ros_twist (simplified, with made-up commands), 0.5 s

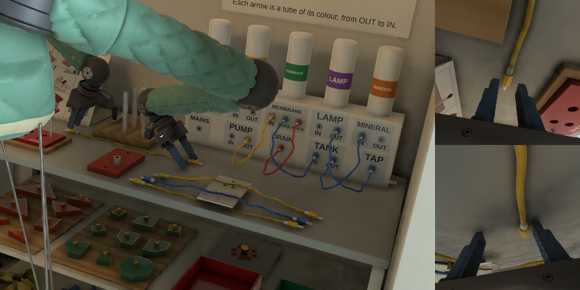R 644 134 857, 38 -52 -76, 81 59 0, 64. L 413 494 878, -23 31 -92, -81 -58 0, 24. Base. Camera -171 -1197 1535, 53 77 -37, 84 -53 9

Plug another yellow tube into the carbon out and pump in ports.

right_twist: {linear: {x: 0.003, y: -0.002, z: -0.001}, angular: {x: 0.00, y: 0.00, z: 0.00}}
right_gripper: {position: 0.064}
left_twist: {linear: {x: 0.003, y: -0.001, z: -0.036}, angular: {x: -0.02, y: -0.01, z: 0.01}}
left_gripper: {position: 0.024}
cmd_vel: {linear: {x: 0.000, y: 0.000}, angular: {z: 0.002}}
